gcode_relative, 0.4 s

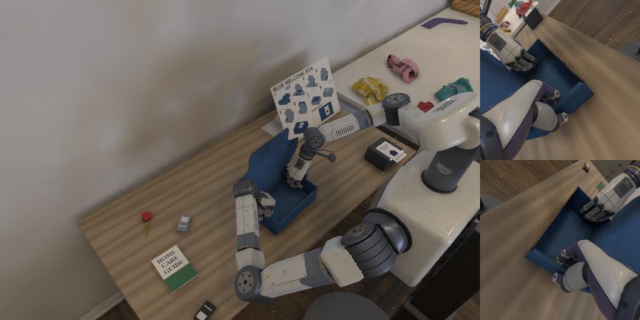R 499 -111 43, 2 -24 -97, -7 97 -24, 4, tips 18 34 123, 24 53 124, 4 54 123, -12 56 120, -27 53 109. L 485 124 38, 2 12 -99, 9 99 12, 3, tips 19 -34 124, 25 -53 125, 4 -51 124, -12 -49 121, -28 -51 109. Base. Camera -38 720 1169, 52 -47 -72, -66 -75 1

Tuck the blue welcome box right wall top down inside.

T1 G91 G1 X-13.3 Y0.5 Z0.7 A0.3 B-0.1 C-3.4 S0.0
T1 M100 (thumb) 0.1 -0.6 1.4
T2 G91 G1 X0.3 Y1.3 Z0.5 A0.2 B0.1 C-3.4 S0.0
T2 M100 (ring) -0.2 1.2 -0.2
